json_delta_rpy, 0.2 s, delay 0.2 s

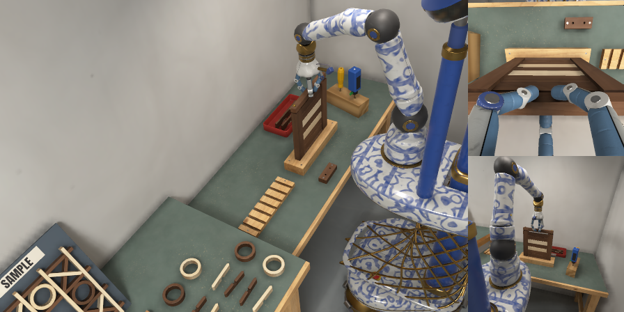R 455 -55 316, -3 -3 -100, 51 86 -4, 26, tips 0 -19 146, 16 7 145, -23 13 147. Base. Camera -239 1208 1395, 49 -53 -69, -82 -55 -15

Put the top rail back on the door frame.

{"arm": {"position": {"x": -2.4, "y": -0.1, "z": -1.4}, "rotation": {"roll": 0.1, "pitch": -2.6, "yaw": -0.7}, "grip": 0.08}}
